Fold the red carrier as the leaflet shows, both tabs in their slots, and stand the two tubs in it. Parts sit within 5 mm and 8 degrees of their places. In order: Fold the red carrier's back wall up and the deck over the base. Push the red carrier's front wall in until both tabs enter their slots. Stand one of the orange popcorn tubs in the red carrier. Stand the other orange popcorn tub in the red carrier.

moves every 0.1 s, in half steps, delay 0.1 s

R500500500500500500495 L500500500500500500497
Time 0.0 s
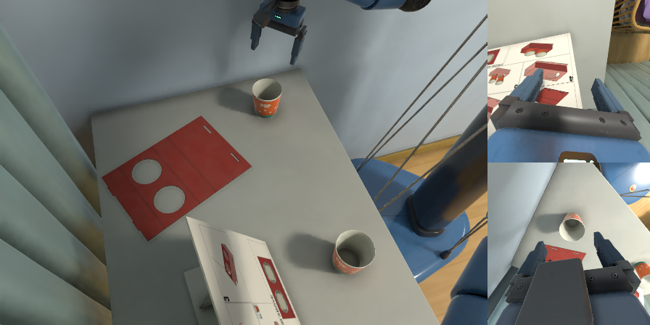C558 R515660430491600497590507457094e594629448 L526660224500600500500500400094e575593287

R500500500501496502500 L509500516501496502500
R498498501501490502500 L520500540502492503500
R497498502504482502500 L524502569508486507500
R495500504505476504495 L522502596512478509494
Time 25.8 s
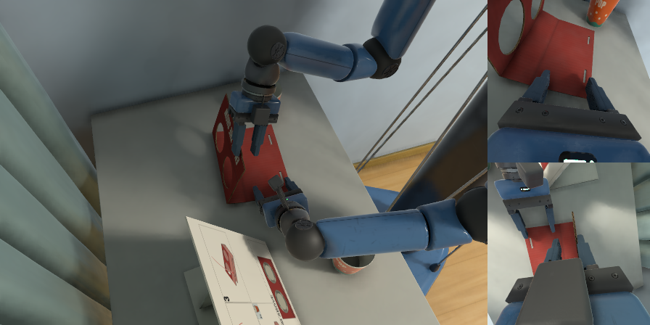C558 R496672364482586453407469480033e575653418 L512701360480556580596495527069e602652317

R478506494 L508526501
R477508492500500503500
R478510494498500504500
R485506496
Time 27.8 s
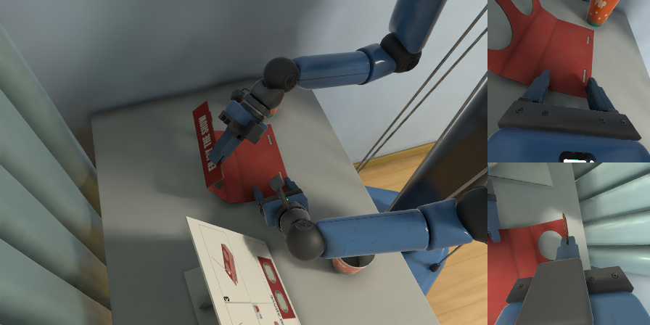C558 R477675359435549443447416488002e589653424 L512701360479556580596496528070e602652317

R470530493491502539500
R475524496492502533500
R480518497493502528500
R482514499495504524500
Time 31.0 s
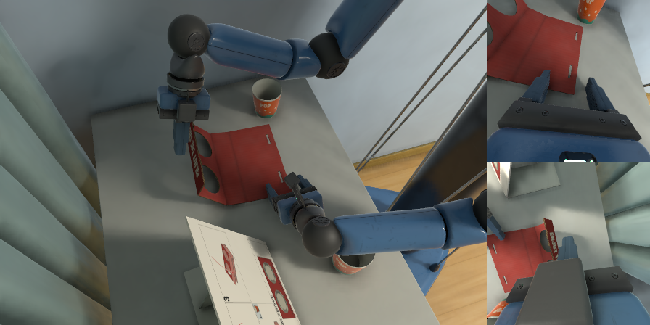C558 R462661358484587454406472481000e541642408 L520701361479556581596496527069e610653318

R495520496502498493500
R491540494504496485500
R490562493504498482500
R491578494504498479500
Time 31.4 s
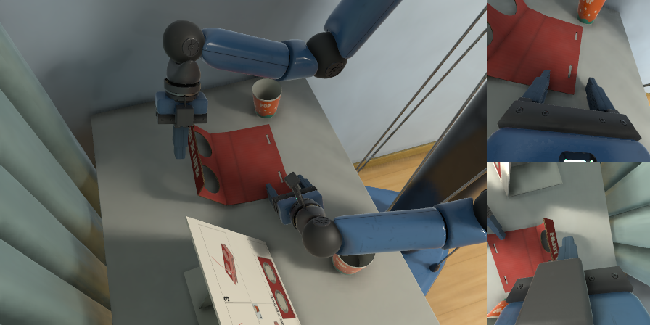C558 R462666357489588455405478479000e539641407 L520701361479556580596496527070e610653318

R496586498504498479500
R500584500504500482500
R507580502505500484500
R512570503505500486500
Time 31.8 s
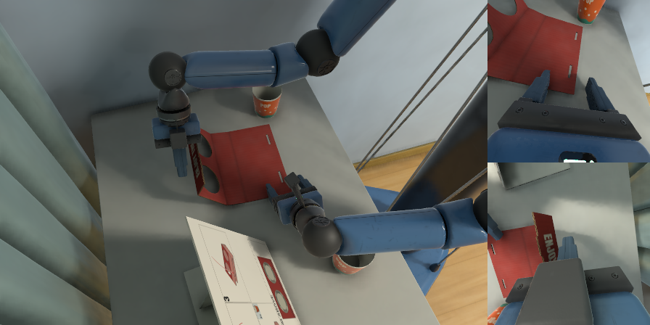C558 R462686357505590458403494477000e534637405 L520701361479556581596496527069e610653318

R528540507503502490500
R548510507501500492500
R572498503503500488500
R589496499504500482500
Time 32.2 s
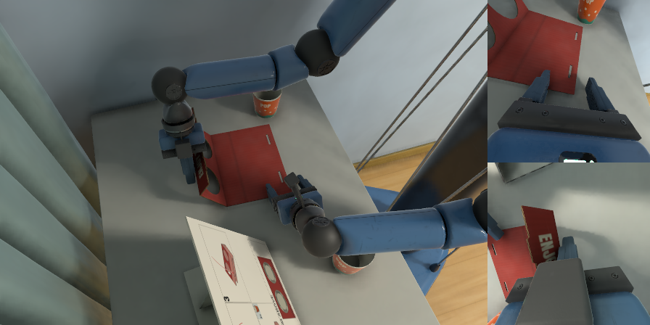C558 R468689358511591460403501478000e539640406 L520701361480556581596496527069e610653318

R587492503
R578486511497500500500
R572492513496500511500
R562494513496500521500
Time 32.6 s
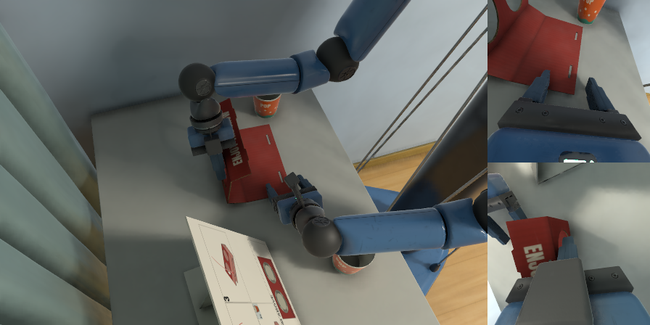C558 R487688360515591460403506478000e555648411 L520701361480555581596496527069e610653318

R550498513494500525500
R541502512493498528500
R532504509493500528500
R526506508493500528500
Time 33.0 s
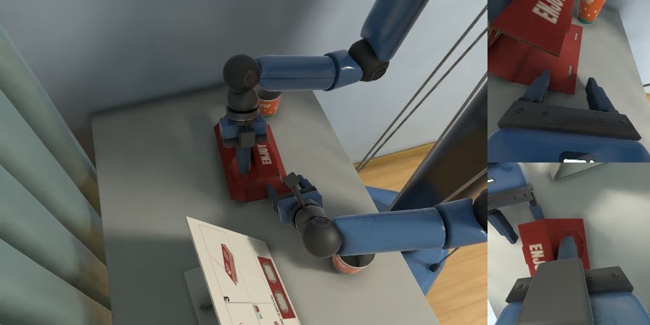C558 R497687362499590457403488477000e570652416 L520701361480556581596496527069e610653318

R522508506493500528500
R520508507493500528500
R518506507493500528500
R516508505494500525500
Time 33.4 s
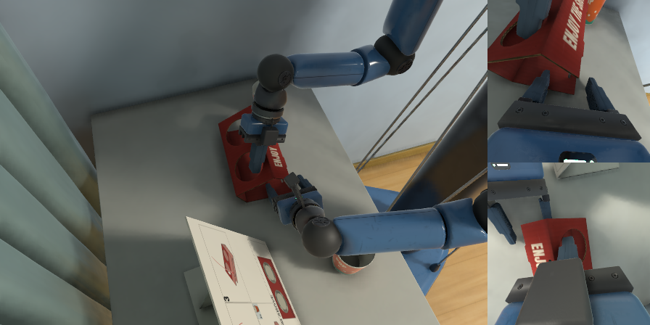C558 R502688363480586452408466479000e586653422 L520701361480556581596496527069e610653318

R514508505494500525500
R511506504495500524500
R511506504496500518500
R507506502496500515500
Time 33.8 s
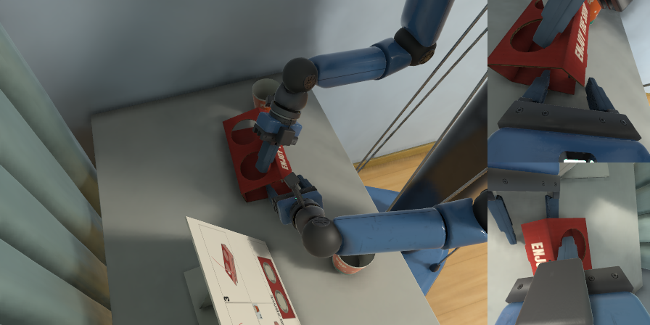C558 R506689364463577448417447480000e600651429 L520701361480556581596496527069e610653318

hold
R498504501
hold
hold
hold
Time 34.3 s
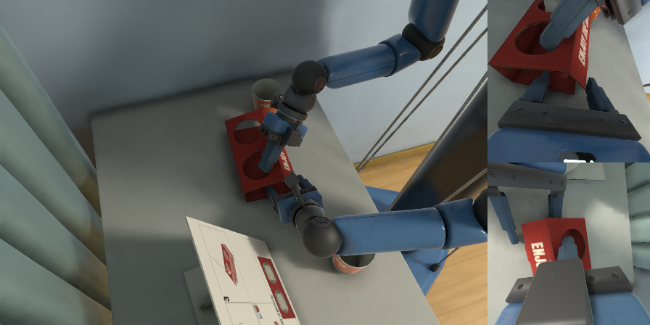C558 R507690364459574447420443481000e603650431 L520701361479556581596496527069e610653318

R501512502 L508524501
R507520502 L508524501497502490500
R508524504
R507522502 L506522501
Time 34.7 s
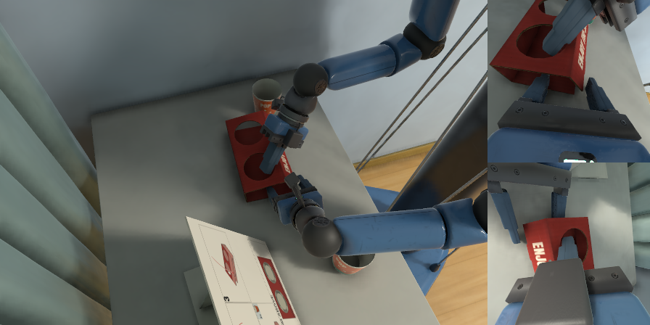C558 R509693365459575447420443481000e604650431 L520701361480555581596496527069e610653318

R503510500 L488522497
R500500500 L468522491
R497498500 L471524492497500490500
R497500500 L482524493497502492500
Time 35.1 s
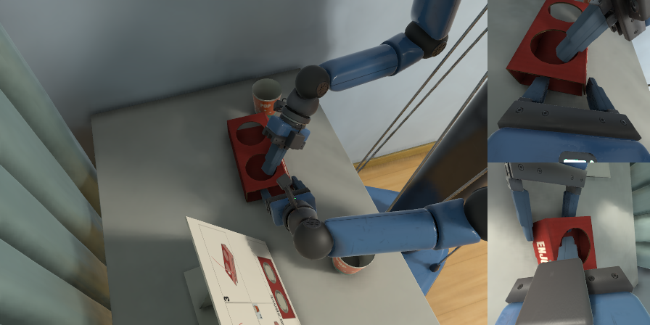C558 R509694365459574447420443481000e604650432 L516701360480556581596496526070e606653318

L495524496497502492500
hold
hold
hold
hold
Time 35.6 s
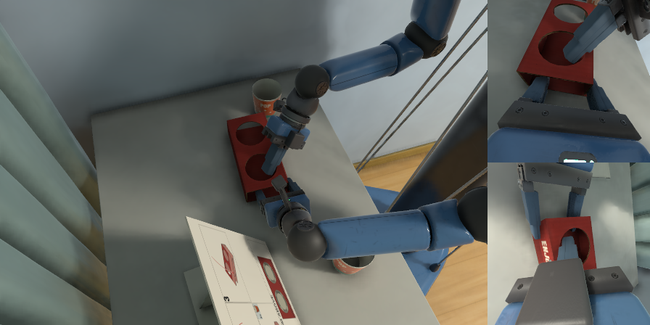C558 R509694365459574447420443481000e604650432 L513702359480555581597498526070e603652317

R497506500 L504524499
R497510500 L503524500
R498510501 L500524500
L497522500
L496522498
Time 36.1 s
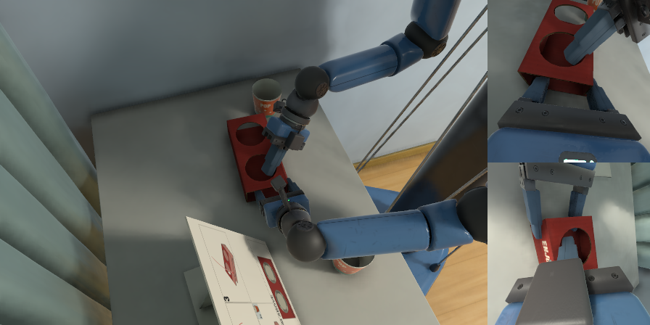C558 R509694365459574447420443481000e604650432 L513702359480555581597498525070e602652317

R500504500 L494522499
L493524498
R504504502
R504506502 L499522498
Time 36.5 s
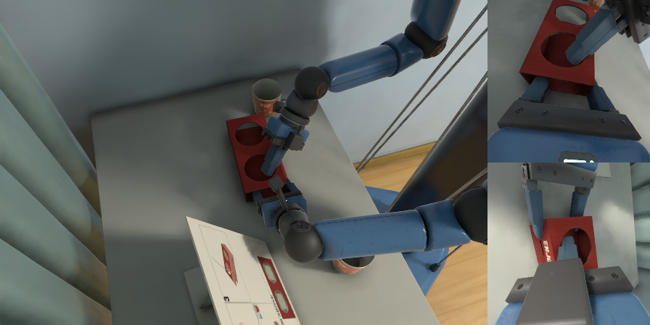C558 R509694365458574447421442481000e604650432 L512702359480555581597498525071e601652317

R505508504 L504522499
L508522501
R505508504 L511522502
R504510502 L512522503
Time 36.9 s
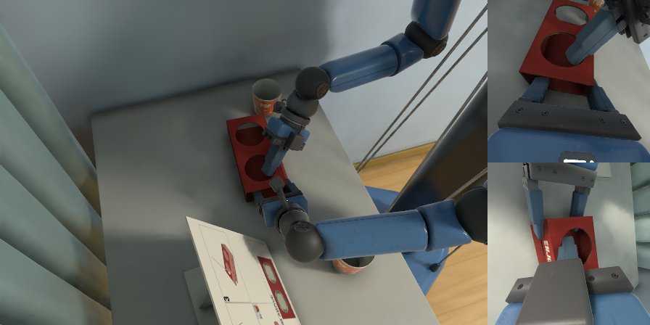C558 R509695365459574447421442481000e605650432 L512702359480555581597498525070e602652317

R504512502
R502512503
L508524501
hold
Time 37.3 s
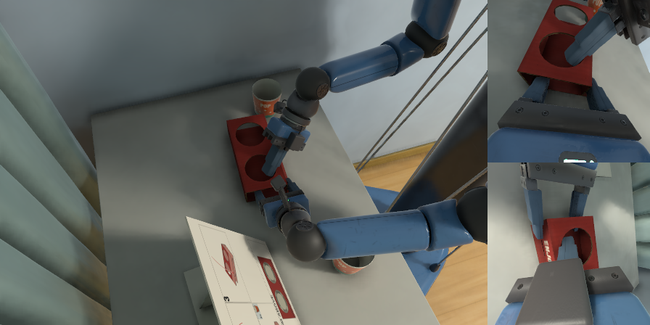C558 R510695365458574447421442481000e605650432 L513702359480556581597498526069e602652317

hold
L507524502497500490510
hold
hold
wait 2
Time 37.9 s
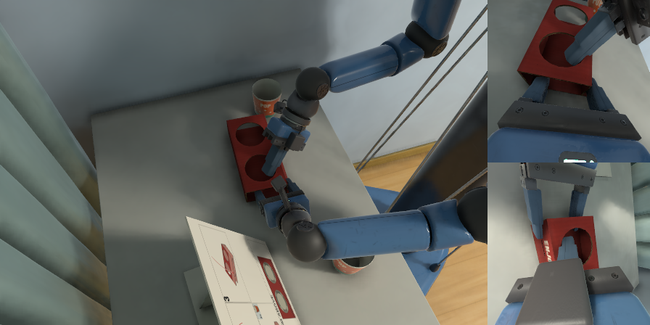C558 R510695365458574447421442481000e605650432 L513702359479555581597498526078e603652317

hold
R501510502 L508520501
R494498502 L510510503
R488482504499502498510 L510498500
R488456517496508498507 L510484483
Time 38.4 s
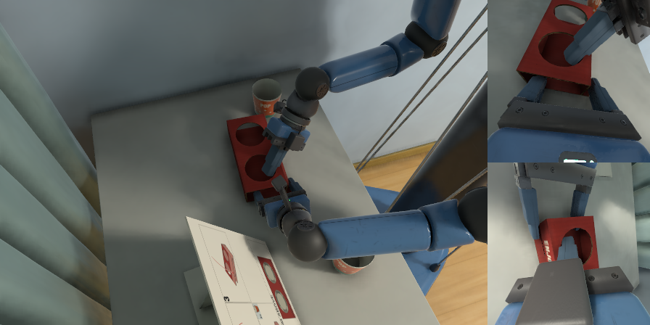C558 R509695365459575448420443481000e604650432 L514702359480556580597498526079e603652317

R491438532495518496521 L511468464
R498450544491538492500 L516456451496504501500
R501470552486556488528 L521450447493510510500
R500480557482566486500 L525442454484522529500
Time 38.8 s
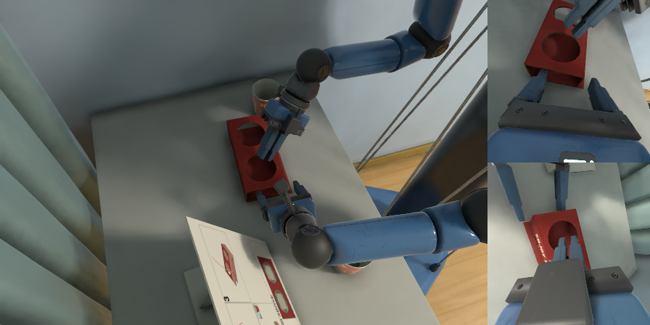C558 R508684373452574453415447502017e610648433 L517694351482558579597497524079e606653317

R500484557482568486530 L531436462476534545505
R501486559484566485500 L535436467469540553500
R503488560484566485519 L536444468468544554500
R504490559484568485500 L535450469468546554500
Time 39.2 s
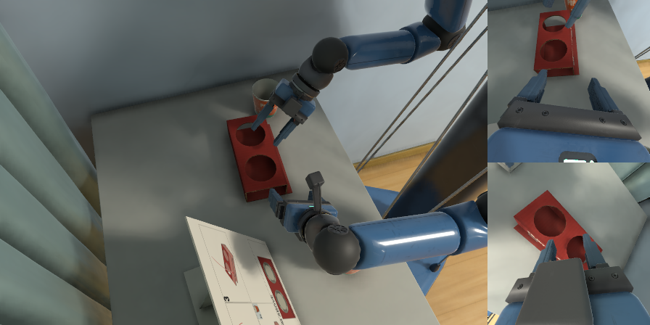C558 R508680384442575468421458545054e615646435 L523682343480565573596527501079e612653317

R506490558484568485518 L536456468468548551506
R506492558484568485500 L536464468466550548500
R507494560482568483510 L535470467465550546500
R507494560481566484500 L535474467465550543500
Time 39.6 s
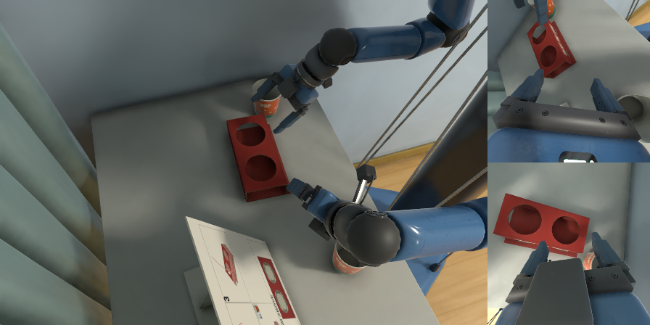C558 R510678399440580492456476587093e616645435 L531671335477575562567558454090e618653319

R509496558482566486500 L538482467464552542503
R510498557484568485500 L538490467463554540500
R510498557484566485500 L537496465463554537500
R509498553485562484500 L537502465462556533500
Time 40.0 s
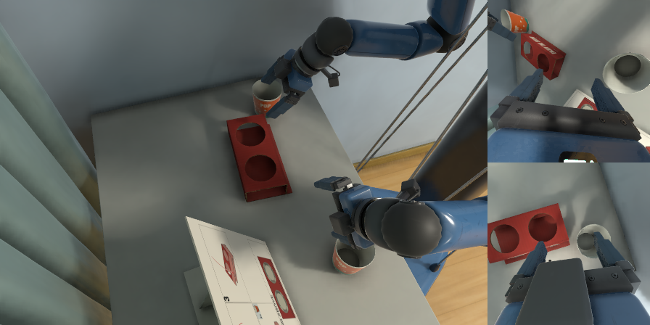C558 R512677412450586509504492600094e614647430 L540667327474583550522555419094e624653321

R510500547486558485500 L537508463461558531500
R506502535490544490500 L537518463460558530500
R505502524492528493500 L538524464459558525500
R504500512498514497500 L538530467461556521500
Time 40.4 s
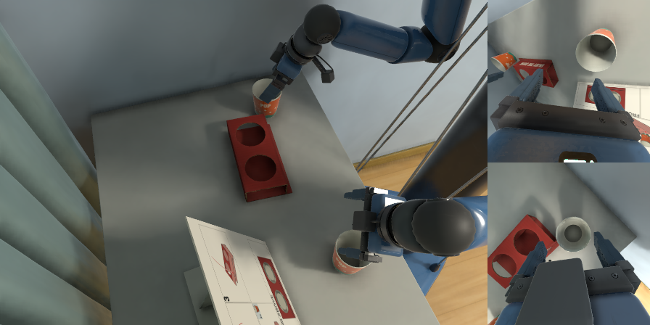C558 R513677421463592517540499591094e609649426 L548670319472589536472528408094e633651325

L533532471466550518500
R500500500500500500500 L525528476474538515500
L515520484482524509500
L507510492490512503500
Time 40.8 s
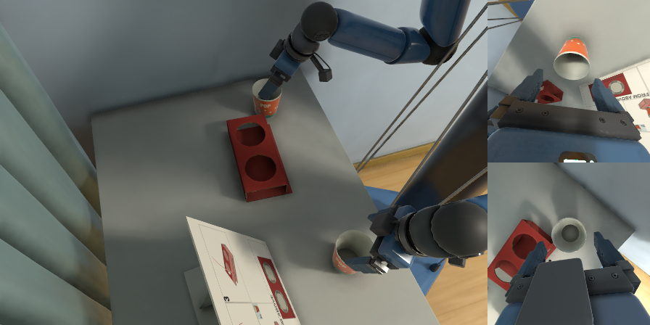C558 R514677422465592517544500590094e609649426 L554676313470592524441502419093e641649329

hold
L500500500
hold
hold
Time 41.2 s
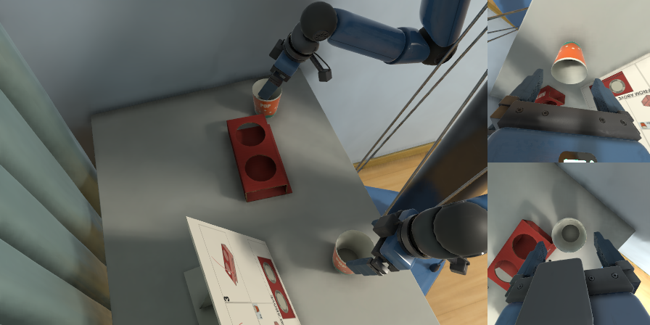C558 R514677422465592517544500590094e609649426 L555677312471593523438500421093e641649329

hold
hold
R503498500
R504498499 L501500502
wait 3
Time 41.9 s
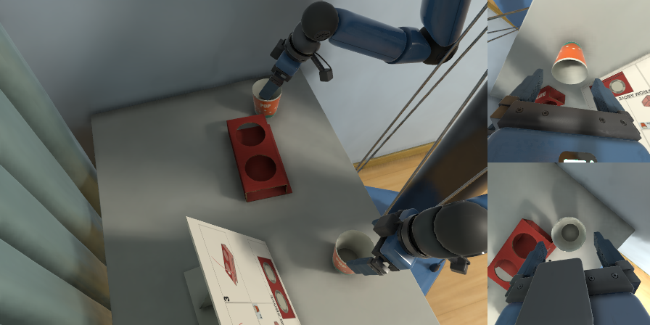C558 R514677422465592517544500590094e609649426 L555677312471593523438500421093e641649330

R495514504
R488530507
R483540508
R483542508
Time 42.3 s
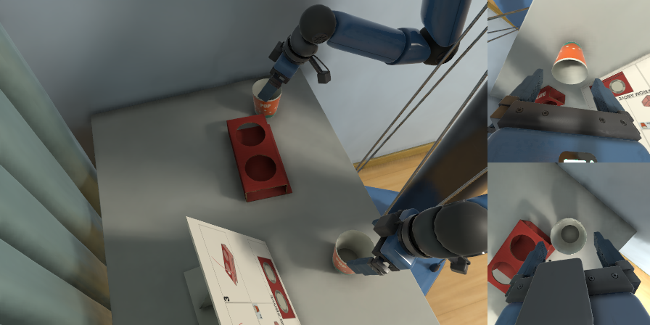C558 R513680423465592517544500590094e609649425 L555677312471593523438500421093e641649330

R486538508
R489530506
R494516502
hold
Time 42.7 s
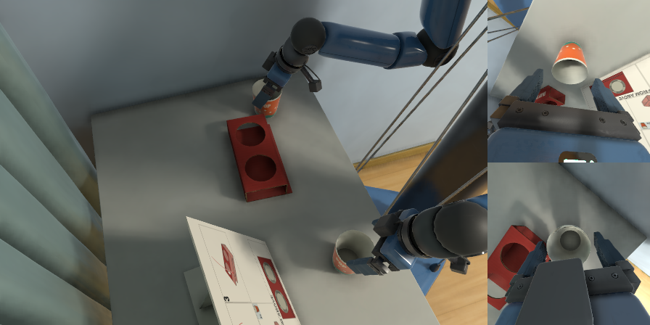C558 R510689425465592517544500590094e608649424 L555677312471593523438500421093e641649330

R500500500
R500500500500500500483
hold
hold
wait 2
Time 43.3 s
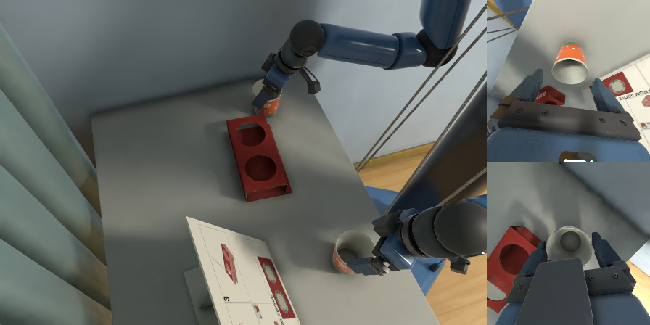C558 R510689425465592517544500590079e608649424 L555677312471593523438500421093e641649330

hold
hold
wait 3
R500478500
R500454500
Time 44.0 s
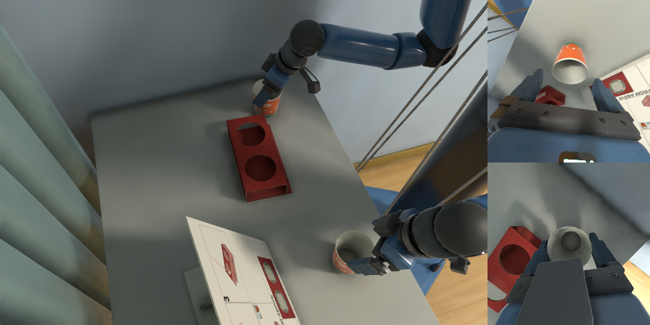C558 R510687425465592517544500590077e608649424 L555677312471593523438500421093e641649330

R498428497500498500500
R497414490500494500500
R490434473500482500500
R484464455499468498500
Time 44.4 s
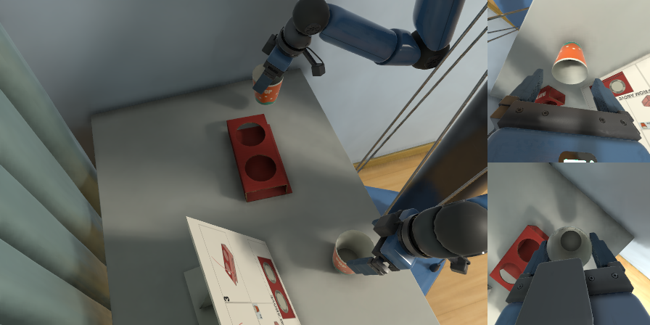C558 R509672422463592515538500593078e602651424 L555677312471593523438500421093e641649330

R481486447499462498500
R481498447500464500500
R483502448500464500500
R483502448500462500500
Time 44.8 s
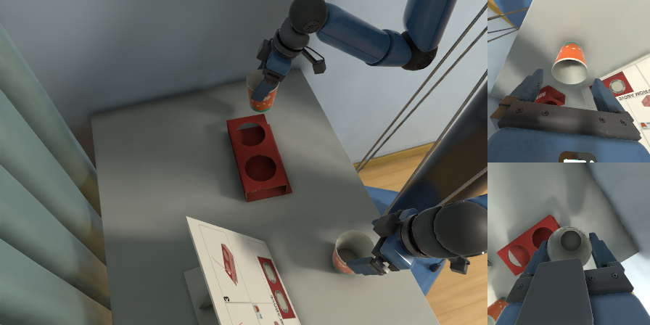C558 R504670410461592504510500599077e596652424 L555677312471593523438500421093e641649330

R483502450500462500500
R484500452500464500500
R484500452498464501500
R485506454498466501500
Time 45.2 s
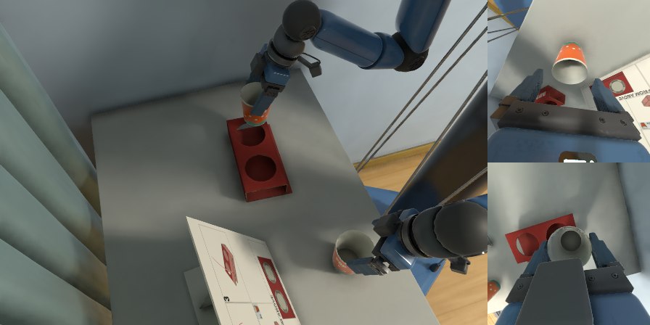C558 R501670399462592493482500598077e591653423 L555677312471593523438500421093e641649330

R487512460500474500500
R492516469499482498500
R495510484
R498502494
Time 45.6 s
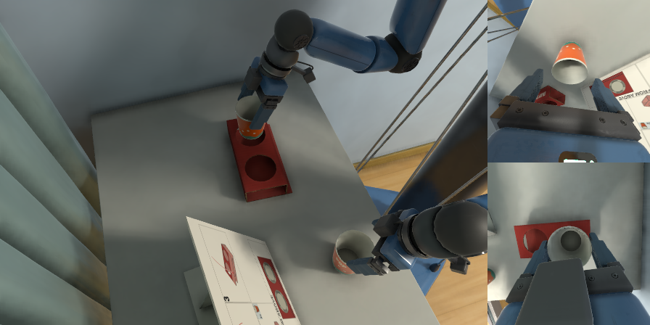C558 R499673392464592487468500595077e589653423 L555677312471593523438500421093e641649330

hold
hold
hold
R500514500
R500532500
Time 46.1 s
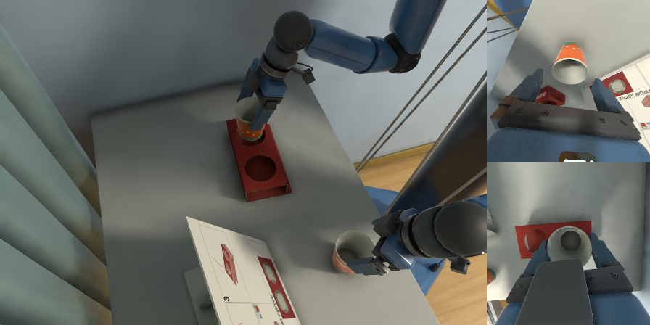C558 R498673392463592487468500595077e589653423 L555677312471593523438500421093e641649330

R501542502
R501546502
R500542500
R500534500
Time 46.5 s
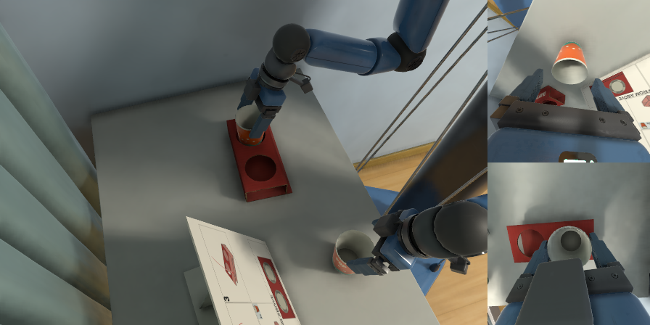C558 R499683392464592487468500595077e592652424 L555677312471593523438500421093e641649330

R500526500
R500520500500500500511
R500510500
hold
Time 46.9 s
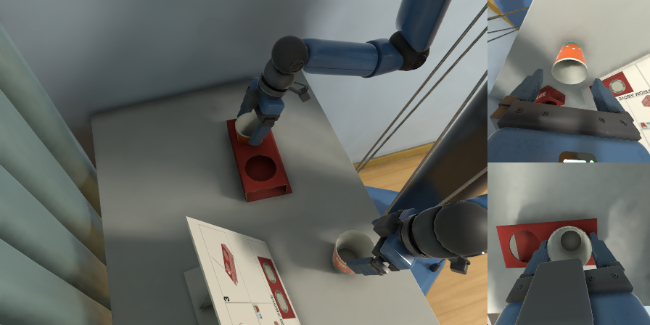C558 R498688392463592487468500595077e594652425 L555677312471593523438500421093e641649330

hold
hold
R500500500
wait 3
R507484502 L497506502
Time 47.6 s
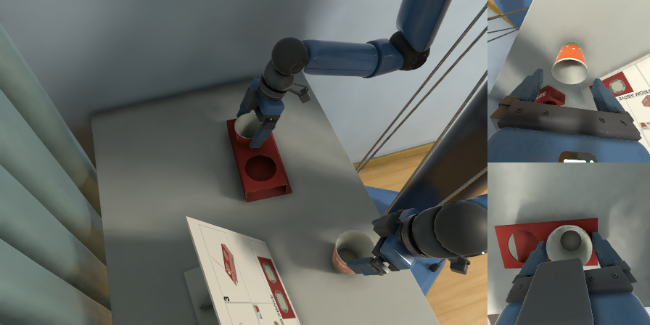C558 R498689392463592487468500595088e594652425 L555677312471593523438500421093e641649330

R512468506 L494514505
R517454510 L492520506
R518446517500500500506 L491524504501500502500
R510444537 L491526504
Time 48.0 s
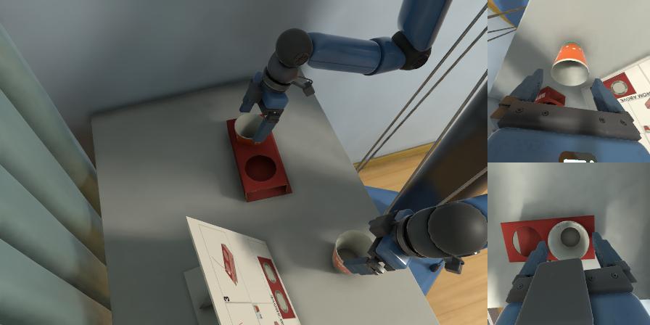C558 R501681394463592487468500595088e595652425 L553681313471593523438500421093e642648329

R502446556 L489524506
R497452562 L490524507
R495460561 L490524507
R495472546 L492520506500502500500
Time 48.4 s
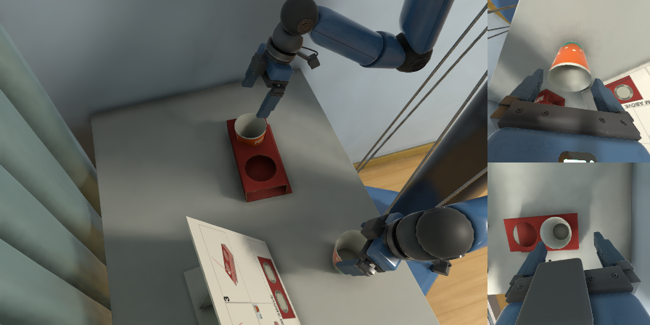C558 R502669406463592487468501595094e593652422 L551686315470593523438500421093e642648328

R495480531 L494514502
R498490517 L497506500
L500502500
hold
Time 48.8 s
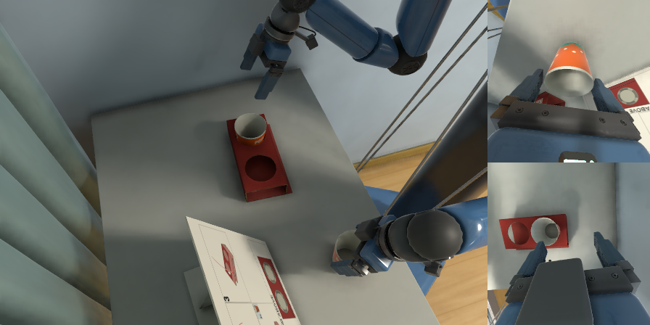C558 R501666412463592487468501595094e591653421 L550689315470593524438500422093e642649327

L500500500500500500483
hold
hold
hold
hold
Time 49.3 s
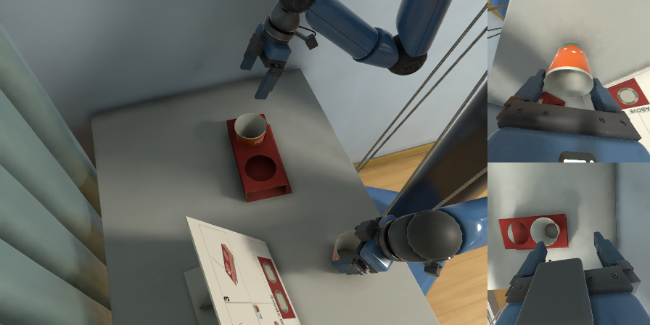C558 R501666412463592487468500595094e591653421 L550689315470593524438500422078e642649327

hold
hold
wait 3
L501480502
L501458502
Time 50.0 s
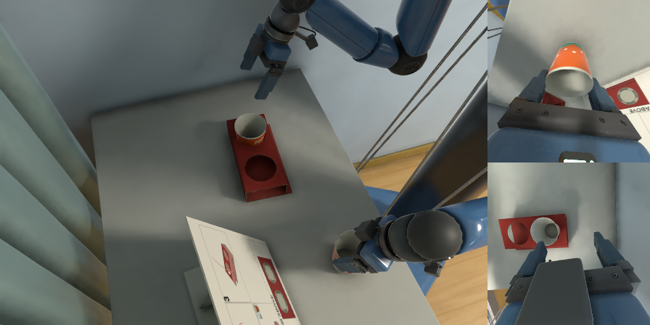C558 R501666411463592487468500595094e591653421 L550687315470593524438500422077e642649327

L497434502500498500500
L490420510
L469432533500496500500
L450456557500492500500
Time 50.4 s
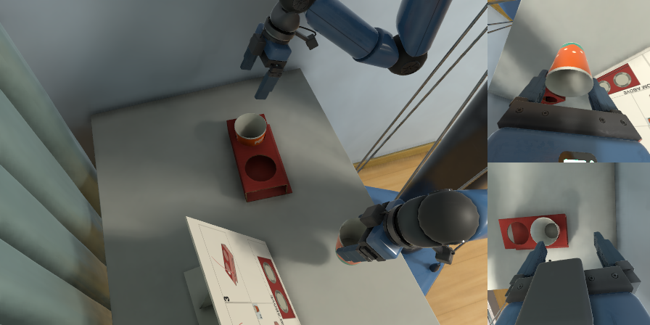C558 R501666412463592487468500595094e591653421 L547672319470593523439500420077e636651323

L438480571502492499500
L435494573502492499500
L459500545501494502500
L486500515
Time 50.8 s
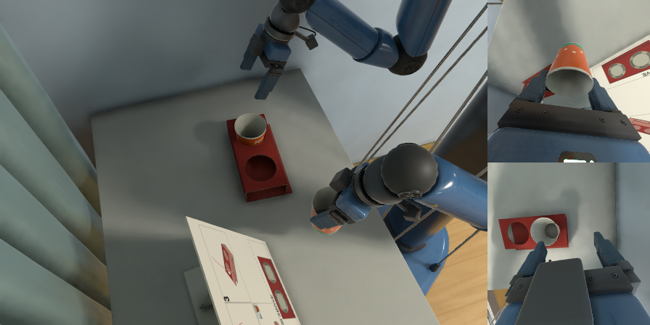C558 R501666412463592487468500595094e591653421 L535670332469593521444500417077e624653318

hold
hold
hold
hold
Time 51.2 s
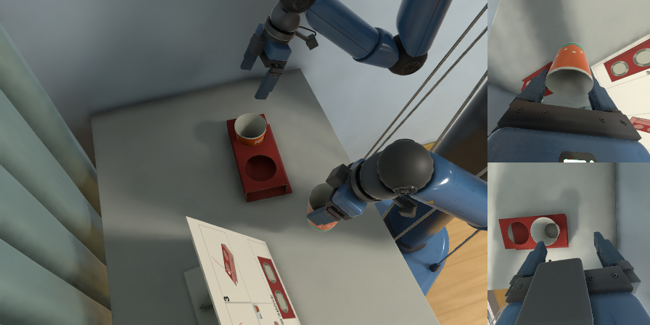C558 R501666411463592487468500595094e591653421 L535670333468592521444500417077e624653318

L486500515500498500500
L471502532500494500500
L456502548499492498500
L444502562499492498500
